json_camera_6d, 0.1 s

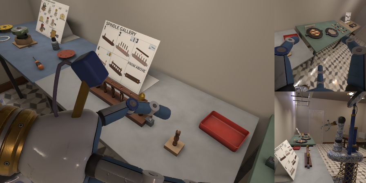R 32 89 211, 91 27 31, -4 81 -59, 126, tips 0 -71 147, 61 35 147, -61 35 147. Base. Camera 616, 3 -77 -64
{"arm": {"position": [0.032, 0.089, 0.211], "rotation": [0.407, -0.524, -0.748, -0.043, 0.807, -0.589], "gripper": 0.126, "thumb": [0.000, -0.071, 0.147], "index": [0.061, 0.035, 0.147], "middle": [-0.061, 0.035, 0.147]}, "base": [0.000, 0.000, 0.000]}

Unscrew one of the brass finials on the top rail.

{"arm": {"position": [0.051, 0.053, 0.220], "rotation": [0.487, -0.357, -0.797, 0.010, 0.915, -0.403], "gripper": 0.111, "thumb": [0.000, -0.065, 0.147], "index": [0.052, 0.030, 0.147], "middle": [-0.052, 0.030, 0.147]}, "base": [0.000, 0.000, 0.000]}
